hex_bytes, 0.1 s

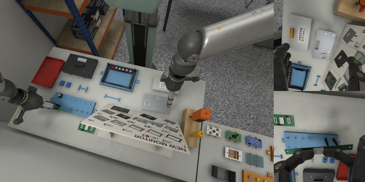R -446 625 152, -3 100 0, -99 -3 11, 18, tips 0 -20 129, 23 94 137, 0 15 130, -23 94 137. L 141 603 230, 1 100 1, -7 1 -100, 126, tips 0 76 145, 23 -74 147, 0 -74 147, -23 -74 147. Base. Camera 789, -2 94 35, 100 2 0

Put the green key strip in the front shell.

7287387F47FF7FB81AF9D8008008008008008008008008008008008008007FC7FE800800800000800800800800800800800800800800800800800800800
